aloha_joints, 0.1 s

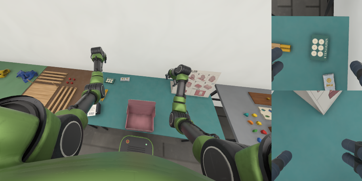R joints 5 25 88 22 -80 131, 681 -250 1050, 9 -15 -98, -73 -68 4, 76, tips 0 -47 146, 12 45 146, -12 46 147. L joints 16 45 58 4 -61 153, 770 445 1080, 1 24 -97, 100 -9 -1, 103, tips 0 61 146, 12 -59 147, -12 -59 147. Torso joints 757. Base. Camera 110 9 1747, 52 7 -85, 14 -99 0
[0.283, 0.784, 1.018, 0.070, -1.073, 2.669, 0.82, 0.000, 0.061, 0.146, 0.012, -0.059, 0.147, -0.012, -0.059, 0.147, 0.082, 0.441, 1.536, 0.376, -1.405, 2.293, 0.60, 0.000, -0.047, 0.146, 0.012, 0.045, 0.146, -0.012, 0.046, 0.147, 0.757, 0.000, 0.000, 0.000]

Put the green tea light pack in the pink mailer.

[0.283, 0.780, 1.029, 0.070, -1.078, 2.669, 0.82, 0.000, 0.060, 0.146, 0.012, -0.060, 0.147, -0.012, -0.059, 0.147, 0.082, 0.438, 1.543, 0.377, -1.407, 2.293, 0.60, 0.000, -0.047, 0.146, 0.012, 0.045, 0.146, -0.012, 0.046, 0.146, 0.757, 0.010, 0.000, -0.002]
